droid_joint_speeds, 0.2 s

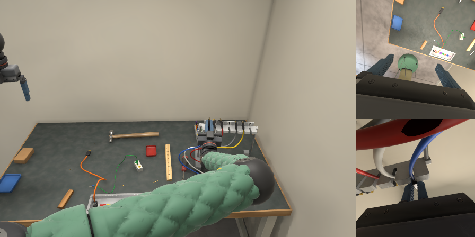R joints 80 73 -118 76 111 59 -12, 853 -828 282, 92 -19 33, 21 98 0, 10. L joints 101 25 -86 97 -80 97 -107, 758 -30 525, 0 0 -100, 0 -100 0, 110. Torso joints 824. Camera -152 -491 1003, 82 -15 -56, -16 -99 3

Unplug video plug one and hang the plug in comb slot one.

[-0.04, -0.10, 0.03, -0.16, -0.01, -0.02, 0.07, 0.81, 0.00, 0.00, 0.00, 0.00, 0.00, 0.00, 0.00, 0.00, 0.000]
